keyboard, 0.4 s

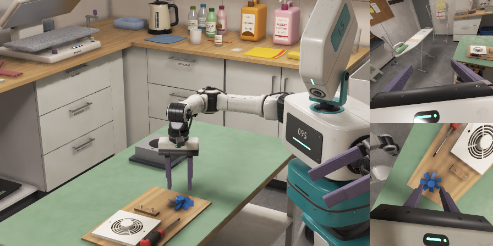R -27 912 1770, 0 100 0, -100 0 7, 55. L 277 567 1090, -88 46 -5, -1 9 100, 128. Base. Camera 993, 0 36 93, 100 1 0

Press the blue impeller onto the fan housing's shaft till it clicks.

R> d1 f20 s2 x12
